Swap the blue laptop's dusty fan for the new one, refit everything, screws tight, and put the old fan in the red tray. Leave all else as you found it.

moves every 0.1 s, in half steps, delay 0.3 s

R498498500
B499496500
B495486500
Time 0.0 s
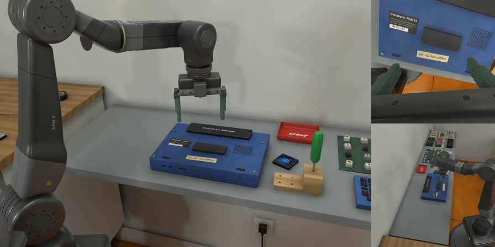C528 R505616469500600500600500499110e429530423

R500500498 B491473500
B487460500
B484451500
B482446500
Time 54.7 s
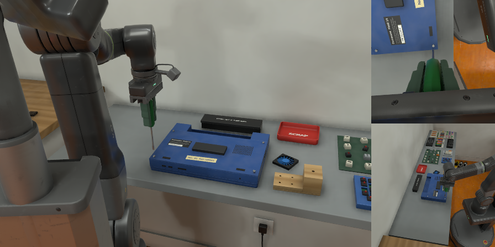C528 R469616467500600500466500406024e452525382

R498516500500500498500
R501510502
R503504507
R501504504
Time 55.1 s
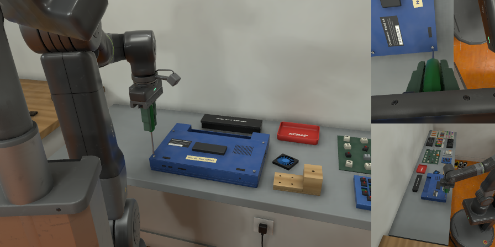C528 R469620467500600500466500406024e452525384

R500504500
R500502498
hold
hold
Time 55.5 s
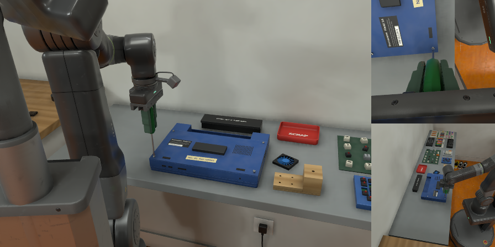C528 R469621468500600499466499406024e452525385

R500502500500454500500
R500502500500406500500
R500502500500392500500
R500502500500390500500
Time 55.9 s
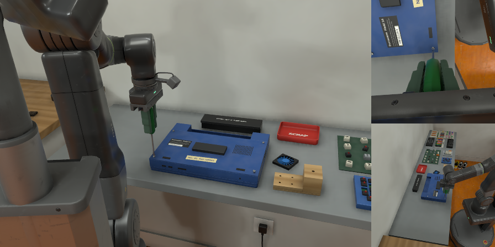C528 R469621467500600500466500406024e452525384

R500502500500388500500
R500500500500388500500
R500500500500390500500
R500500500502390500500
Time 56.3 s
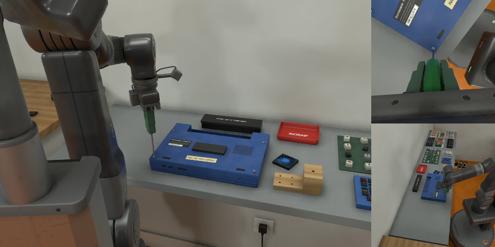C528 R469621467500600500540500409024e452525384

R500500500502390500500
R498500500500390500500
R498500500500390500500
R500500500500390502500
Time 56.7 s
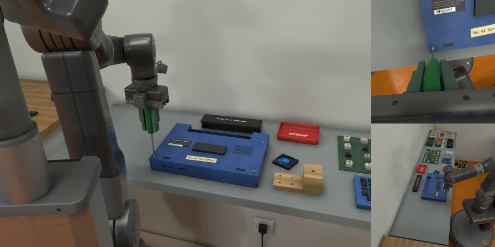C528 R469621467500600500595500470024e452525384

R500500500500392502500
R498498500500392502500
R498498500500390500500
R498498500500402500500
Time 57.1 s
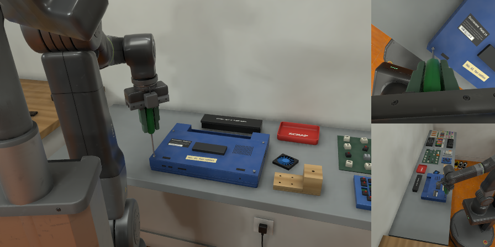C528 R469621467501600500591499542024e452525384

R500496498500462502500
R500492498500532502500
R500492500500580500500
R498496500500606500500
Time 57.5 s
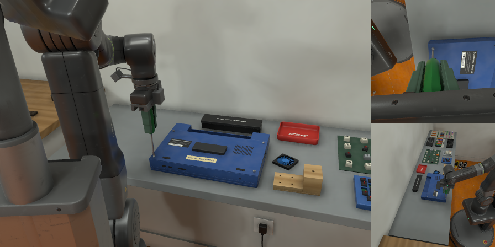C528 R469621467500600500523500597024e452525384

R498498500500614500500
R500498500500616500500
R500500500500616500500
R500500500500616500500
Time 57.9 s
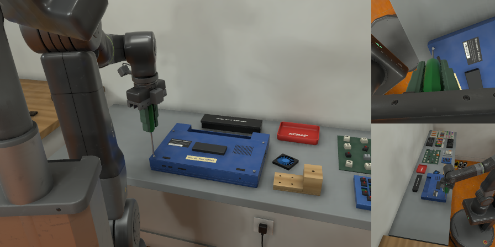C528 R469620467500600500558500581024e452525383

R500500500500616500500
R500498502500616500500
R500498502500616500500
R500500500500618500500
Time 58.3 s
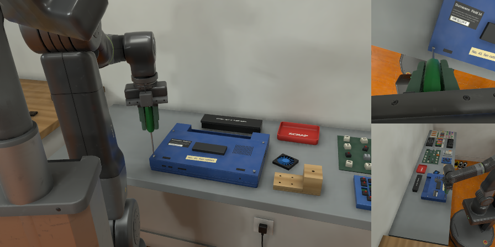C528 R469620467500600500600500495024e452525383

R499502498500618500500
R499502498500616500500
R500502498500616500500
R500504498500608500500
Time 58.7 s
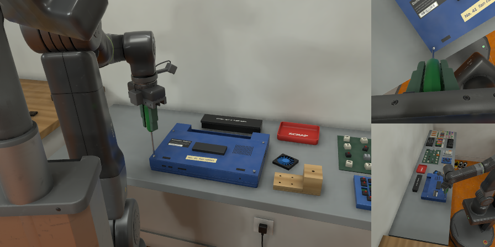C528 R469620467500600500558500419024e452525384

R501506502502566500500
R503506507502524500500
R501506506500504500500
hold
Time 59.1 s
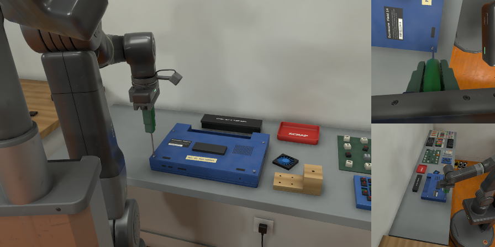C528 R469621467500600499476500403024e452525384

hold
hold
R500500500502452499500
R499500498502406500500
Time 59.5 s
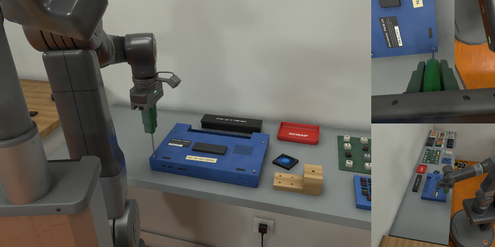C528 R469621468500600499466499406024e452525386

R499500498502392500500
R499500498502390500500
R500500500500390500500
R500500500500390500500
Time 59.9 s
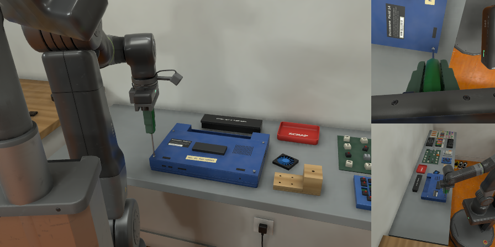C528 R469621467500600500500500400024e452525385

R500500500500390500500
R498500500500390500500
R498500500500390500500
R500500500500390502500
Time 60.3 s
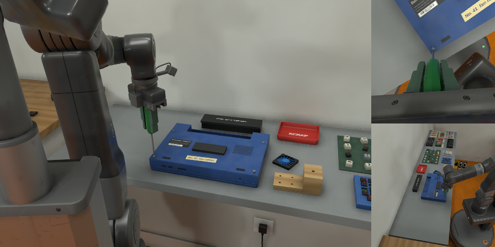C528 R469621467500600500568500426024e452525384

R500500500500390502500
R498500500500392502500
R498500500502392500500
R498498500500390502500
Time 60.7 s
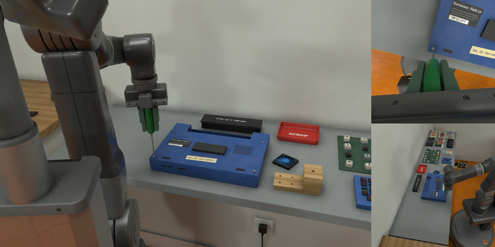C528 R469621467500600500599500512024e452525384

R500498500500390502500
R500498500500402500500
R499496498500462500500
R498492500500532500500
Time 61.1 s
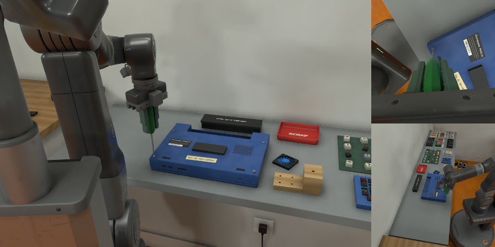C528 R469621467500600500557500582024e452525384

R500492500500580500500
R500496500500606500500
R500498500500614500500
R498500500500616500500
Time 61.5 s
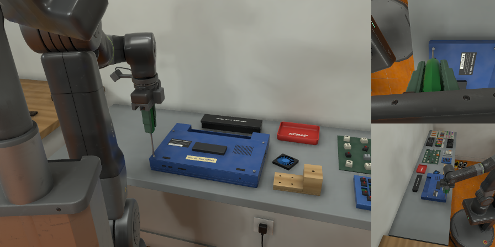C528 R469621467500600500526500597024e452525383

R498500500500616500500
R500500500500616500500
R500498500500618500500
R500498500500618500500
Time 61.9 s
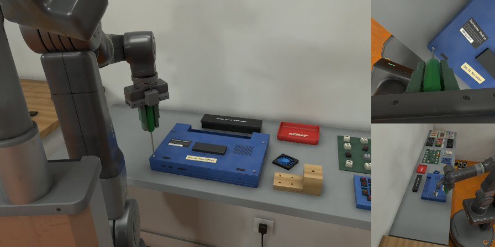C528 R469620467500600500587500549024e452525383

R500500500500616500500
R500500500500616500500
R500500498502616500500
R500502498502616500500
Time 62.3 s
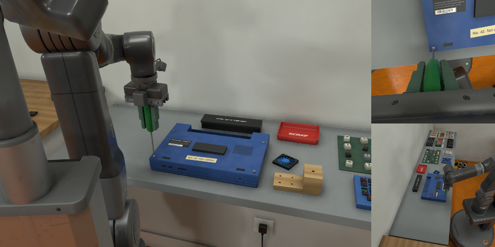C528 R469620467500600500588500452024e452525383

R499504498500616500500
R498504500500610500500
R501504502500568500500
R503504507500522500500
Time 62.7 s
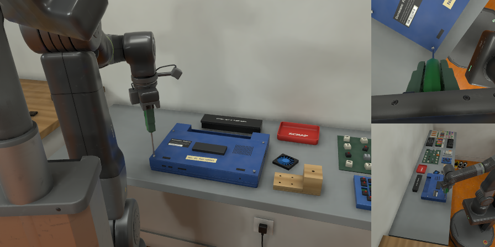C528 R469620467500600500518500402024e452525383

R503506507
hold
hold
R500500500502452499500
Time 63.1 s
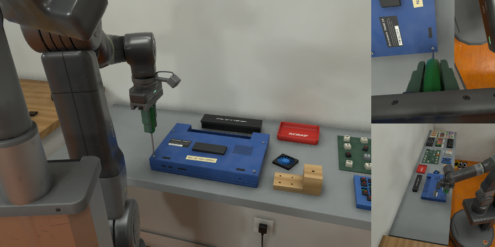C528 R469621467500600500466500406024e452525385

R499500498502406500500
R499500498502392500500
R499500498502390500500
R500500500500390500500
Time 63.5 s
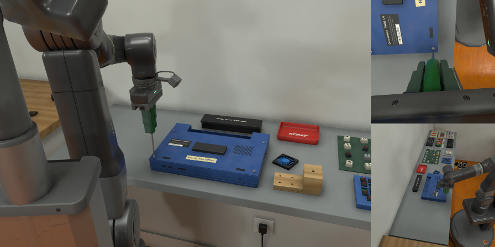C528 R469621468500600499480499402024e452525385

R500500500500390500500
R500500500500390500500
R498500500502390500500
R498500500500390500500
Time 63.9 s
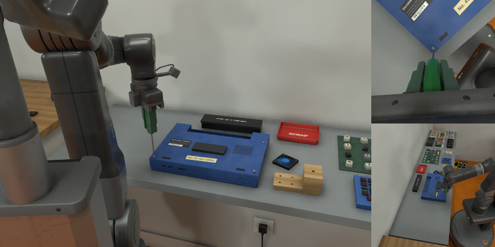C528 R469621467500600500559500420024e452525384

R500500500500390500500
R500500500500392502500
R500500500500392502500
R498498500500390500500
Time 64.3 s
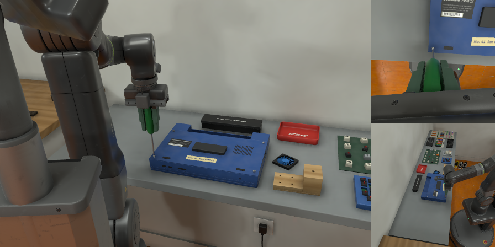C528 R469621467501600500598499481024e452525384

R498498500500390500500
R498498500500390502500
R500498500500402502500
R500496498500464502500
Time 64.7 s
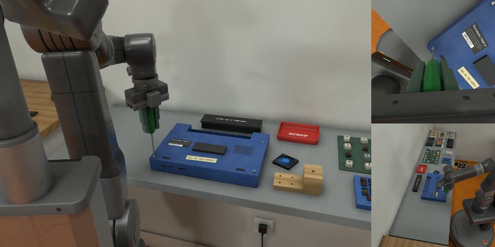C528 R469621467501600500573500568024e452525384

R499492498500532500500
R498492500500578500500
R500496500500606500500
R500498500500616500500
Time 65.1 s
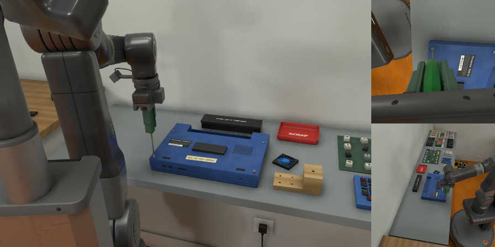C528 R469621467500600500520500598024e452525384

R498500500500616500500
R498500500500616500500
R500500500500616500500
R500498500500616500500
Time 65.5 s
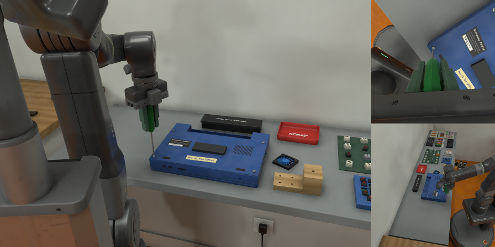C528 R469620467500600500581500558024e452525383

R500498500500616500500
R500500500500616500500
R500500500500618500500
R500500500500618500500
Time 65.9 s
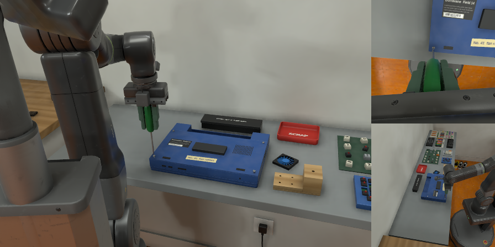C528 R469620467500600500596500473024e452525383

R500502498502616500500
R500504498502616500500
R499504498500608500500
R499504504500568500500
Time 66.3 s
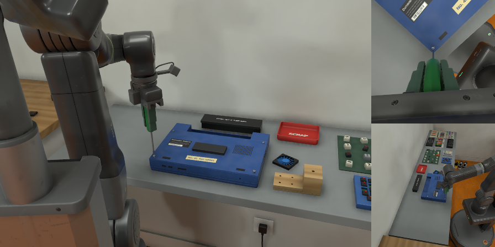C528 R469620467500600500539500408024e452525384

R503504507
R503506507
R501502504
hold
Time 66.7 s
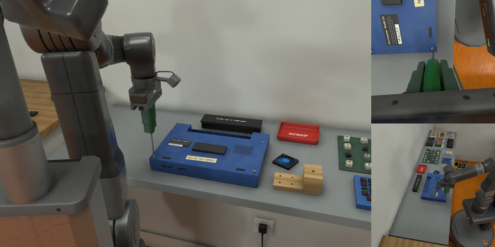C528 R469621467500600500467500405024e452525384

hold
R500500500502454500500
R499500498502406500500
R499500498502390500500
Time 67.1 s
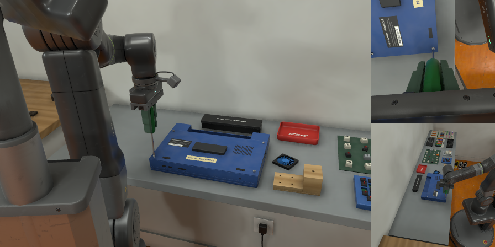C528 R469621468500600499466499406024e452525385

R499500498502390500500
R498500500500390500500
R498500500500390500500
R500500500500392500500
